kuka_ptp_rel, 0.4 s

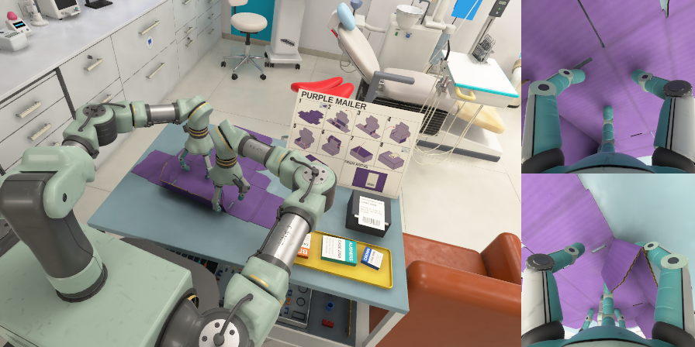R joints 96 11 -96 88 -116 103 105, 503 2 47, 0 0 -100, -48 88 0, 77, tips 0 -46 147, 41 23 147, -40 24 146. L joints 93 22 -99 66 -115 101 11, 611 154 17, -1 0 -100, 100 -3 -1, 76, tips 0 46 146, 39 -23 146, -39 -23 147. Torso joints 324. Base. Camera -110 -294 809, 69 21 -69, 37 -92 9

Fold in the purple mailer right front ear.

R: PTP_REL {A1 4.94, A2 -0.55, A3 1.03, A4 -2.33, A5 3.01, A6 3.75, A7 -3.68}
R: GRIP(75.2)
R: SET_index({index_x -1.4, index_y -1.0, index_z -0.7})
R: SET_middle({middle_x 0.1, middle_y -1.3, middle_z 0.1})
L: GRIP(83.4)
L: SET_index({index_x 1.1, index_y 0.0, index_z 0.7})
